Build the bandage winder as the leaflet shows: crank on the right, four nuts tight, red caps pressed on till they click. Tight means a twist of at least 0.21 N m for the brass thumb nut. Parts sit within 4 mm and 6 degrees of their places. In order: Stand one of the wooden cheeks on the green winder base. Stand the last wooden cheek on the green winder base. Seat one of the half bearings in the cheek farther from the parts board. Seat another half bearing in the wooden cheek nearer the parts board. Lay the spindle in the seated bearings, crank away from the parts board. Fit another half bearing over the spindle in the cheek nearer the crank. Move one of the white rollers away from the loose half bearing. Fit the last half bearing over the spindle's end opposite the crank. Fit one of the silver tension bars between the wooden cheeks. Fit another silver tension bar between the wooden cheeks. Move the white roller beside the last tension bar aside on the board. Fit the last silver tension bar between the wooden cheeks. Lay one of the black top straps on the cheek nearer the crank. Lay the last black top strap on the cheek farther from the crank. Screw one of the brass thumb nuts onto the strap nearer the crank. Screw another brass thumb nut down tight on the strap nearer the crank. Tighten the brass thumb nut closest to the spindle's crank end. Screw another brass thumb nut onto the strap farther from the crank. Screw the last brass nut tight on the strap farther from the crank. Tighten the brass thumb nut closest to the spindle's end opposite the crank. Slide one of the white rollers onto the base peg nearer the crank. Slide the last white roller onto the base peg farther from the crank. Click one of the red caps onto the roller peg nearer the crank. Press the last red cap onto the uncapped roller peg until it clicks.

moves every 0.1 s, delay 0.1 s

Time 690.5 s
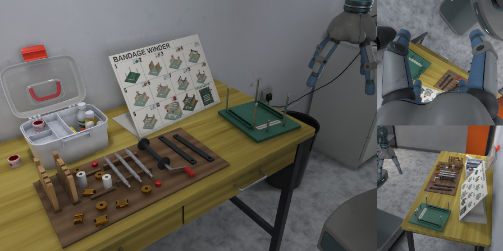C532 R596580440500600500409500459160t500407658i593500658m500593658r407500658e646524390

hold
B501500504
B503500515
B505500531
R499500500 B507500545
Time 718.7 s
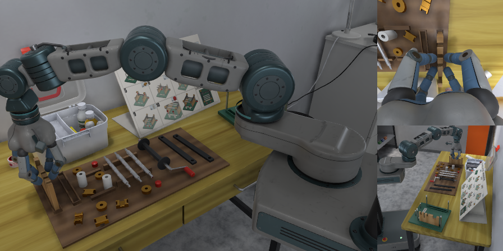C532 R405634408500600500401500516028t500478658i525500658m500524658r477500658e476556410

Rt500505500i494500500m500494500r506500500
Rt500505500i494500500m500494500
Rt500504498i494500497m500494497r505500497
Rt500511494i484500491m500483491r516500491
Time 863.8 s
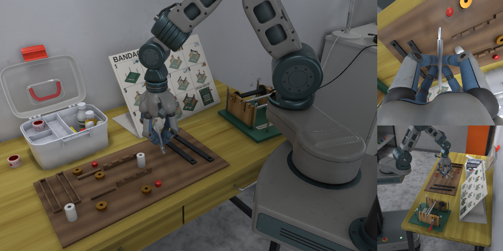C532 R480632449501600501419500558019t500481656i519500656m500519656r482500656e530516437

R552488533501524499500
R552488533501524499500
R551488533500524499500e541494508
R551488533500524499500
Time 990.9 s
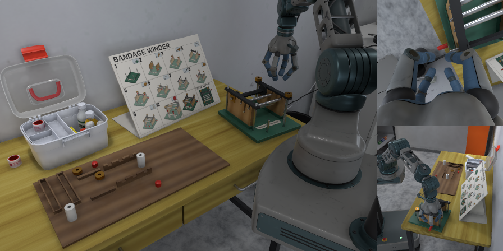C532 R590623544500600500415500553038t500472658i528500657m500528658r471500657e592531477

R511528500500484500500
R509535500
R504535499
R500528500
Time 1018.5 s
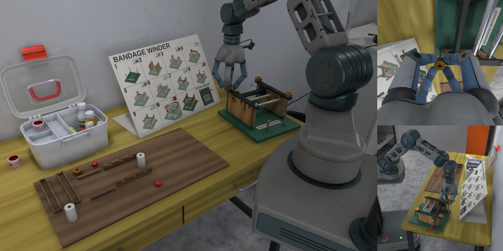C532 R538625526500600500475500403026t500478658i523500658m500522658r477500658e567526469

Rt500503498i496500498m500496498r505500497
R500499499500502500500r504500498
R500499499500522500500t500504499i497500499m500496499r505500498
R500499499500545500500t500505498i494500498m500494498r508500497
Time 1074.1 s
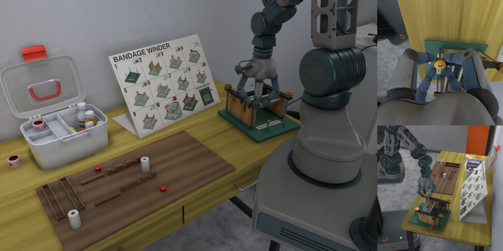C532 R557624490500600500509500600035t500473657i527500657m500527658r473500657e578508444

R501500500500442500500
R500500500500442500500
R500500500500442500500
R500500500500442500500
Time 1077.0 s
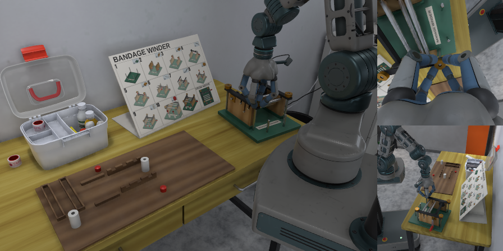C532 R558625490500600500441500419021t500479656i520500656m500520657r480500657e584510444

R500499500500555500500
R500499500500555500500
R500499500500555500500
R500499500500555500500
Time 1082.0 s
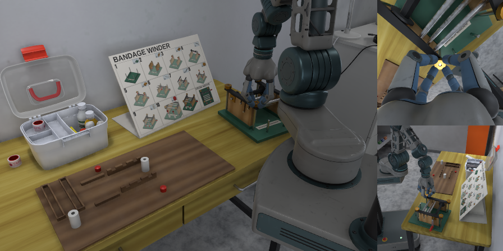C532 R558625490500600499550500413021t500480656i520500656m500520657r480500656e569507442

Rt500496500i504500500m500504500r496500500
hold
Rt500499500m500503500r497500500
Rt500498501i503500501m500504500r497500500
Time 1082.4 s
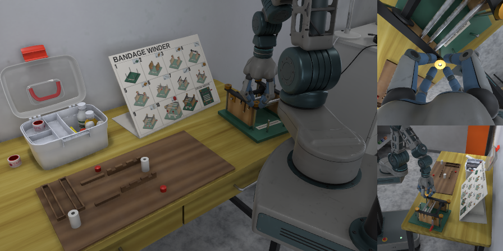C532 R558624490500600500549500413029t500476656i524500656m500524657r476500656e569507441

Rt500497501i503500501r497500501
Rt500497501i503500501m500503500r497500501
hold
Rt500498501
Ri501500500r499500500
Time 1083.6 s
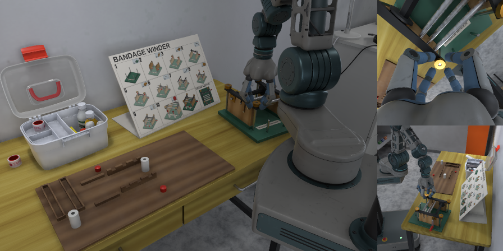C532 R558625490500600499549500413037t500472658i528500657m500528657r472500657e568507441

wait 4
R500492500500497500500
R499484501500492500500
R497484505500480500500
R495488509500468500500
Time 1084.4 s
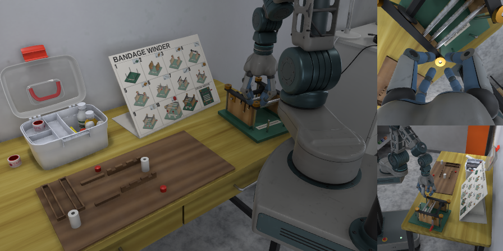C532 R557621490500600500557500418038t500472658i528500657m500528657r472500657e569507439

R492494515500458500500
R490498518500452500500
R489500518500449500500e503504520
R490500518500448501500
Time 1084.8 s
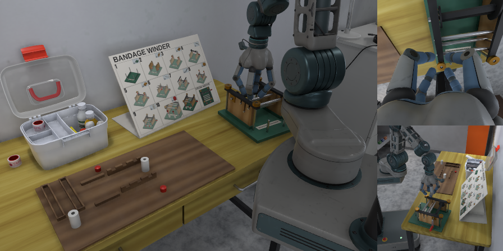C532 R554618496500600500595499468038t500472658i528500657m500528657r472500657e570507442

R491500516500448501500
R491501515500448500500
R491501515501448500500
R491500516500448501500
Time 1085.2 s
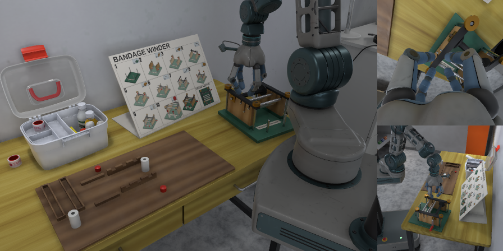C532 R550619503501600499590500544038t500472658i528500657m500528657r472500657e570509449

R492500515500448501500
R491500515500448500500
R491500515501448500500
R491500516501448500500
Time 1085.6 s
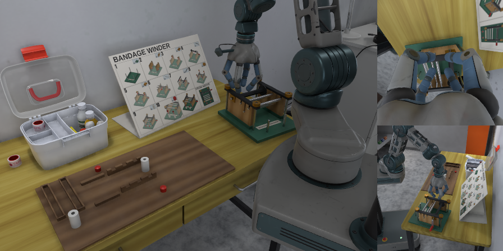C532 R546618510500600500533500594038t500472658i528500657m500528657r472500657e569512455

R491500517500448500500
R490500517500448500500e499511514
R490500518500449500500
R490500518500452501500
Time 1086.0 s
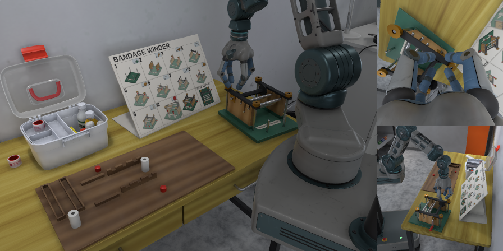C532 R542619518500600500457500590038t500472658i528500657m500528657r472500657e568516461

R489501517500458501500
R491501515501466500500
R494503512501478500500
R496505507501488500500
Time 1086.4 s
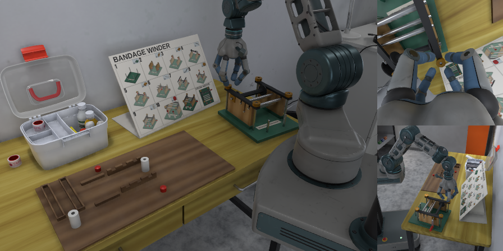C532 R538619525500600500415500553038t500472658i528500657m500528657r472500657e566520466

R498504503500495500500
R499501501
hold
hold
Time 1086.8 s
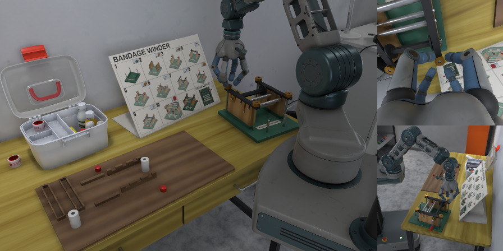C532 R537620526500600500411500546038t500472658i528500657m500528657r472500657e565522468

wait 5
R500504500
R500508501
R500510501
R500509501
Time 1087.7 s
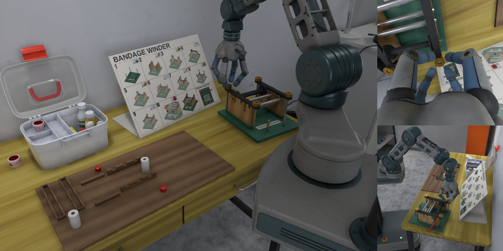C532 R537622526500600500412500547038t500472658i528500657m500528657r472500657e564523469

hold
hold
R500500500
hold
Rt500505500i496500500m500496500r505500500
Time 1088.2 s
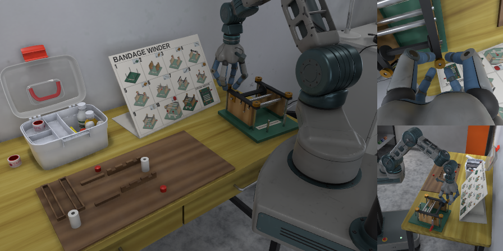C532 R537624526500600500412500547038t500472658i528500657m500528657r472500657e564524470

hold
Rt500505500i496500500
Rt500505500i496500500m500496500r505500500
Rt500504500i496500500m500496500r504500500
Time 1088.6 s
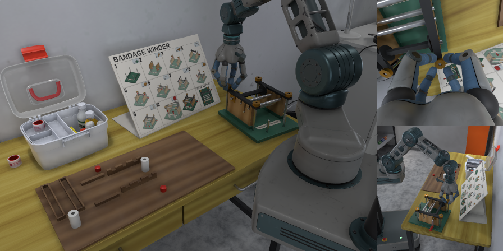C532 R537624526500600500412500547029t500477658i524500657m500525657r476500657e564524470

Rt500501499i496500500m500496500
R500500500t500503498i498500499m500498499r503500498
Rt500507496i492500496m500493496r509500495
Rt500511495i486500492m500487493r515500492
Rt500513494i483500491m500484492r517500491
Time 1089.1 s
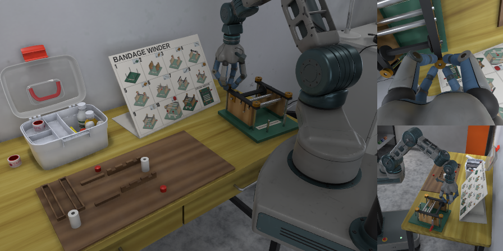C532 R537625526500600500412500547023t500479657i521500657m500521656r479500657e564524470

R500499500501503500500t500513494i482500491m500483492r518500491
R500499500501521500500i482500491r518500491
R500499500500541500500m500483491
R500499500500551500500
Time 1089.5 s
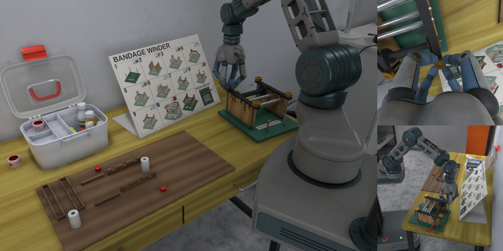C532 R537625526500600500418500557020t500480656i520500656m500520656r481500656e564523469

R499499500500553500500
R499499500500553500500e499499499
R500499500500553500500
R500499500500553501500
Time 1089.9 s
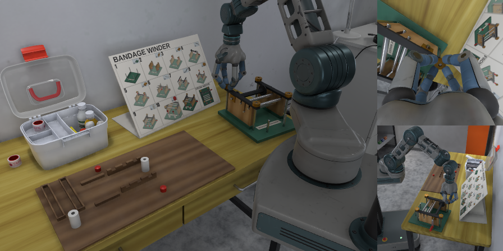C532 R537625526500600500481500598020t500480656i520500656m500520656r480500656e562522470

R499499500500549500500
R499499500500531500500
hold
hold
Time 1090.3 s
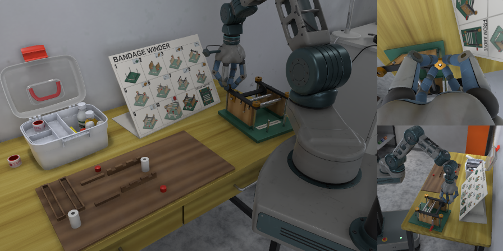C532 R537625526500600500545500589020t500480656i520500656m500520656r480500656e561522469

hold
R500499501500524500500t500518491i474500485m500475485r527500484
R500499501500545500500t500520489i471500482m500472483r530500481
R499499500501534500500i471500481m500472482
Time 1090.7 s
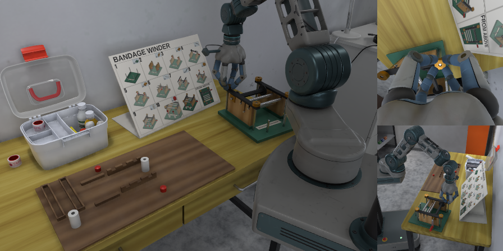C532 R538625526500600500558500582020t500480656i520500656m500519656r481500656e560522469

R499499500501513500500t500520489
hold
hold
R500499501500523500500
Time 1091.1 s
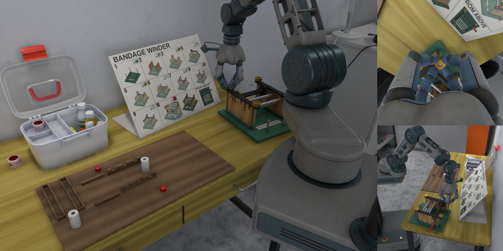C532 R537625526500600500580500560019t500481656i519500656m500519656r481500656e559521469

R500499501500544500500
R500499501500534500500
R500499500500513500500
hold
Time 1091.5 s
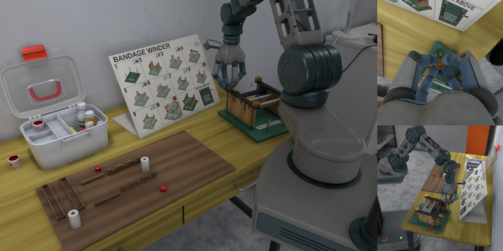C532 R537625526500600500597500524019t500481656i519500656m500519656r481500656e558521469

hold
R500499500501516500500
R500499500501529500500e501500500
R500499501500523500500
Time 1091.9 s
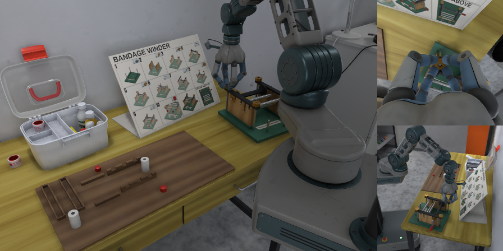C532 R537625526500600500599500514019t500481656i519500656m500519656r481500656e557520469

hold
hold
R500499500r531500480
R500499500500503500500
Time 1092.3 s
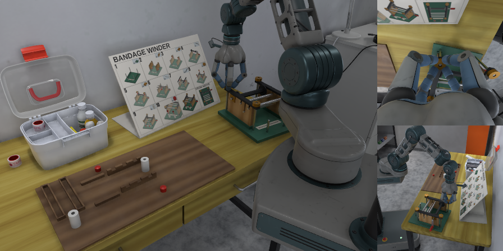C532 R537625526500600500600500495019t500481656i519500656m500519656r481500656e558521469

R500499500500516500500
R500499500500528500500
R500499500501522500500
R500499500501510500500
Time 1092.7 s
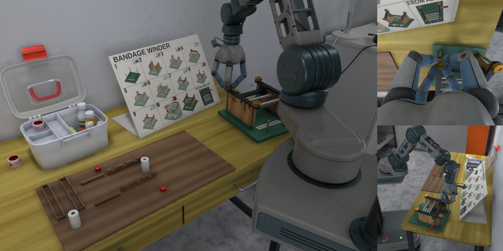C532 R537625526500600500597500475019t500481656i519500656m500519656r481500656e557521469

R500499500500503500500
hold
hold
Rt500515493i478500487m499478487r524500486
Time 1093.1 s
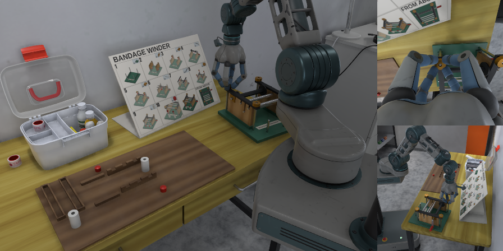C532 R537625526500600500595500468020t500481656i519500656m500520656r481500656e557520469

Rt500505498i492500496m500492496r509500496
Rt500499500i501500500m500501500r499500500
Rt500497500i503500500m500503500r497500500
Rt500495500i505500500m500505500r495500500
R500500500t500493500i507500500m500506500r494500500
Ri505500501m500505501r494500500
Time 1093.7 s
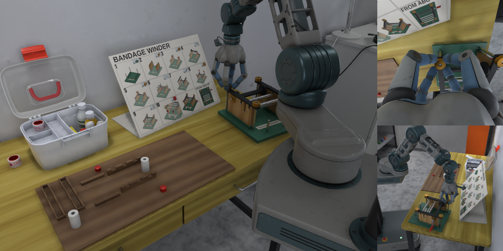C532 R537625526500600500594500467025t500478657i522500656m500522656r478500657e557520469

hold
Rt500499501
Ri501500501r500500501
hold
hold
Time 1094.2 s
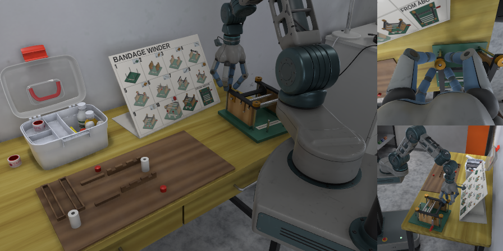C532 R537625526500600500594500467037t500472658i528500658m500528657r472500658e557520469

hold
R500490500t500501499i498500499r502500499
R499482499500499500500t500501500i499500500r501500500
R496482495501497500500
R491489489501496499500
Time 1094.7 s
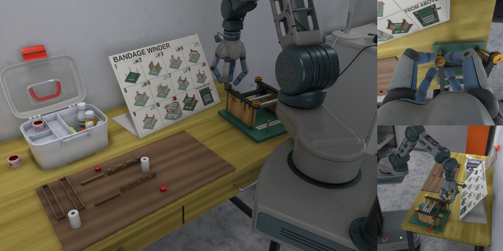C532 R537620526500600501595500468036t500473657i528500657m500528657r473500657e557519467

R482498478501493498500
R474504468501490498500
R468508459502486497500
R464509453502483496500
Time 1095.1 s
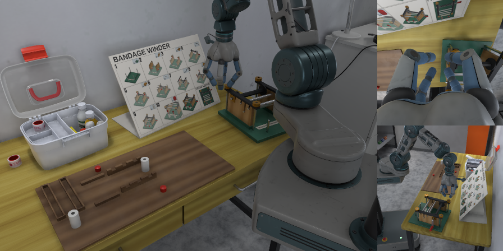C532 R529620515502600503598499479036t500473658i528500658m500528657r473500658e554515460

R461510450502480495500
R461510450502479494500
R461510451502478494500e475498479
R461510451501477494500e474500480
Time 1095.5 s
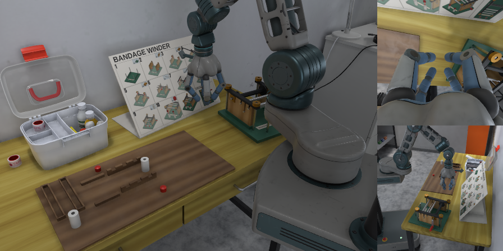C532 R512624494508599508599491509036t500473658i528500658m500528657r473500658e544512449

R462511451501477493500
R461511450501477493500
R461510450500477493500
R462510451500478493500
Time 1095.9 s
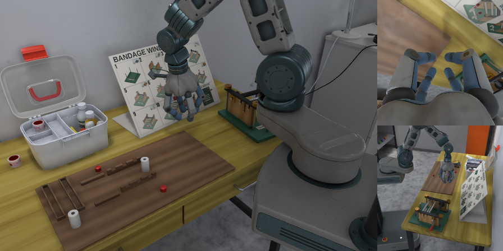C532 R495628473514598513589481542036t500473658i528500658m500528657r473500658e530513440

R461510451500479493500
R461510450499480493500
R463510452499483493500
R464510454499485494500
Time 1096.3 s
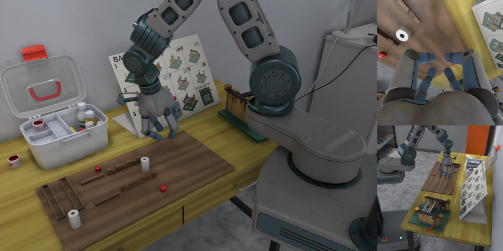C532 R479633453520596518569473567036t500473658i528500658m500528657r473500658e514516428

R469510460499488496500
R476510469499491497500
R486512482
R493513493500499500500
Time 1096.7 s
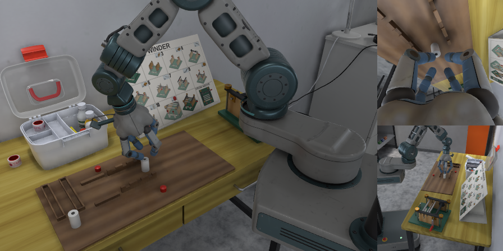C532 R467637437523595521556469577036t500473658i528500658m500528657r473500658e500522418

R498509499
Re502503503
hold
hold
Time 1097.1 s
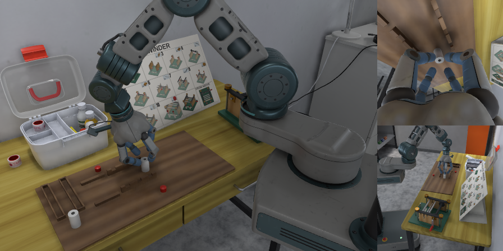C532 R466640436523595521556469577036t500473658i528500658m500528657r473500658e497525417

hold
R500505501
R501510502
R501513501
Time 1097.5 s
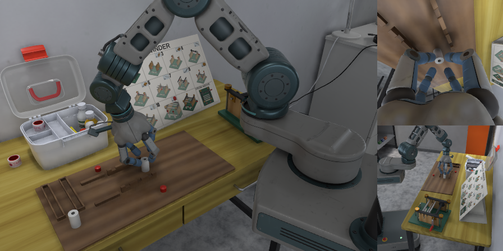C532 R466642437523595521556469577036t500473658i528500658m500528657r473500658e497525417

R500513500
R500512500
R500510500
R501506500
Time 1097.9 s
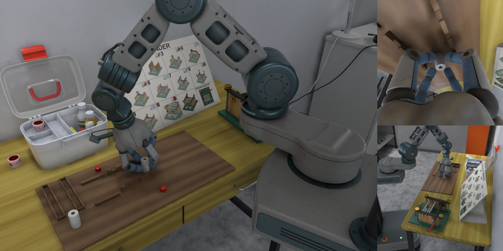C532 R466647437523595521556469577036t500473658i528500658m500528657r473500658e494528417

hold
hold
Rt500505500i495500500m500495501r506500500
Rm500491501
Rt500505500i495500500m500495500r506500500
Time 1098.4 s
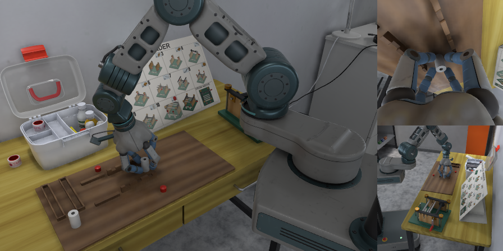C532 R466648437523595521556470577034t500474658i527500658m500527657r474500658e494529417

Rt500505500i495500500m500494500r505500500
Rt500502499i497500499m500496499r504500499
Rt500505498i492500497m500491497r508500497
Rt500508496i489500494m500487494r511500494
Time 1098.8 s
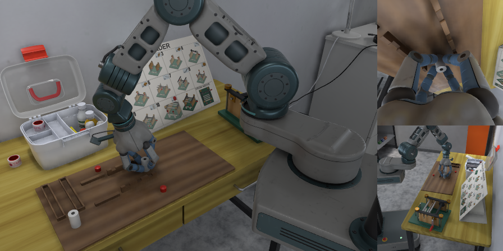C532 R466648437523595521556470577022t500479658i521500658m500520658r480500658e494529417

Ri489500495
hold
hold
R500494500
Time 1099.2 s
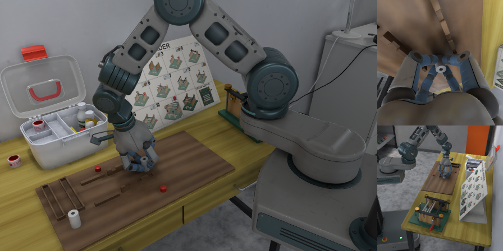C532 R466648437523595521556470577018t500481657i519500657m500518657r482500656e494529417

R500488501
R504484502499498500500
R510483504499496500500
R520485510499494500500
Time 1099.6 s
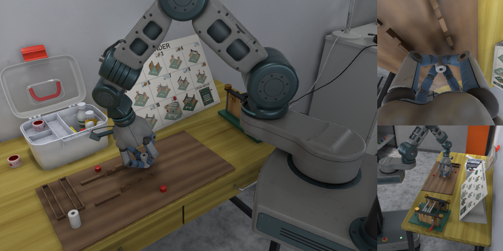C532 R467644437523595521555470578018t500481657i519500657m500518657r482500656e497526418

R530487515498492500500
R542487521498490500500
R549485524497487501500
R552483526497484501500
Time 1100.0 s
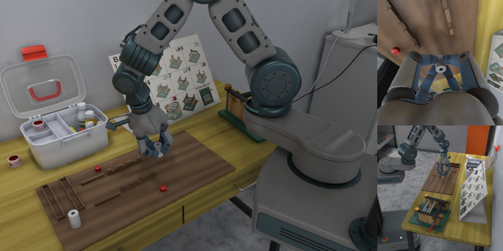C532 R479638443520596521546472585018t500481657i519500657m500518657r482500656e509518422

R553483526497483500500
R553484526497482500500e562486517
R552484526498481500500e568490518
R553484527498481500500e572493515
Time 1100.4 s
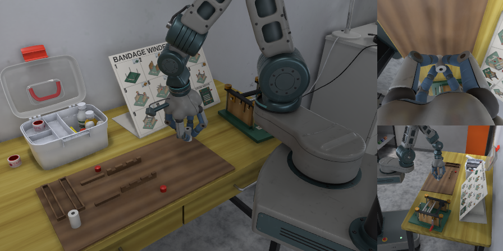C532 R501631454512597521523477594018t500481657i519500657m500518657r483500656e534510429

R553484526498480500500e572495510
R553484526498480500500i490499495r509499496e571496505
R553484526499480501500e568497498
R553484526499480501500i490499495m500489494r509499496e564498492
